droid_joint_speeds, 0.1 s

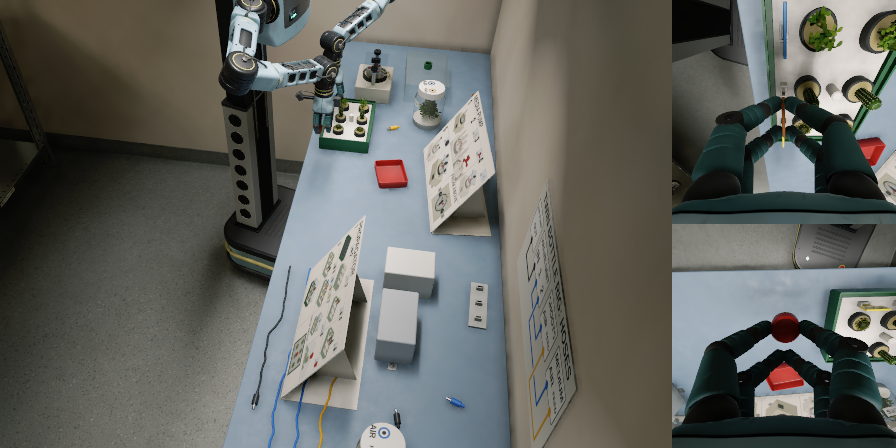R joints 78 73 -104 135 69 -75 -40, 320 -239 181, 0 0 -100, -25 97 0, 24, tips 19 -18 130, 19 22 131, -19 5 130, -19 -6 130. L joints 78 16 -117 123 56 -67 -49, 251 -14 124, 5 -13 -99, 96 26 1, 0, tips 19 7 131, 19 -9 131, -19 -7 131, -19 8 131. Torso joints 880. Base. Camera 990 -1766 1425, -26 65 -71, 92 39 2

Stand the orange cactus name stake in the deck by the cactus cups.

[0.00, 0.00, 0.00, 0.00, 0.00, 0.00, 0.00, 0.92, 0.000, 0.000, 0.000, 0.000, 0.000, 0.000, 0.000, 0.000, 0.000, 0.000, 0.000, 0.000, 0.00, 0.00, 0.00, 0.00, 0.00, 0.00, 0.00, 1.00, 0.000, 0.000, 0.000, 0.000, 0.000, 0.000, 0.000, 0.000, 0.000, 0.000, 0.000, 0.000, 0.000, 0.000, 0.000, 0.00]
